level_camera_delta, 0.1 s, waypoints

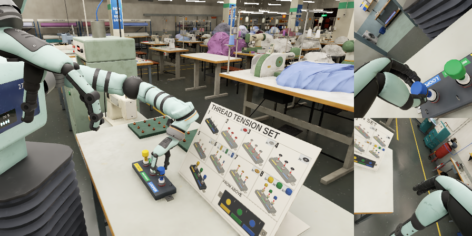R -154 112 290, 0 100 0, 99 0 -15, 81, tips 13 -10 103, 18 89 104, 3 90 105. L -58 452 679, -2 100 -1, 73 2 68, 23, tips 13 -21 105, 21 -56 106, 5 -57 106. Base. Camera 1336, 0 37 93, 100 1 0

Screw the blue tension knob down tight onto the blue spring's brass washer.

R500499502500500500500 L500500501499429500506t500503500i500497500m500497500 B500500500
